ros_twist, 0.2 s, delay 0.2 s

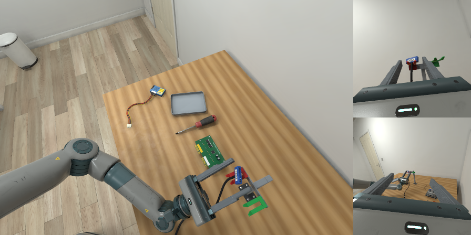R 522 -50 417, 38 92 -7, 88 -38 -28, 128. L 696 572 238, 73 48 48, 55 -83 0, 72. Camera 592 432 748, -16 50 -85, 98 18 -8

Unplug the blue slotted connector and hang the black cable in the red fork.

right_twist: {linear: {x: 0.000, y: 0.000, z: 0.000}, angular: {x: 0.00, y: 0.00, z: 0.00}}
right_gripper: {position: 0.128}
left_twist: {linear: {x: -0.113, y: -0.074, z: 0.002}, angular: {x: -0.16, y: 0.24, z: 0.01}}
left_gripper: {position: 0.072}
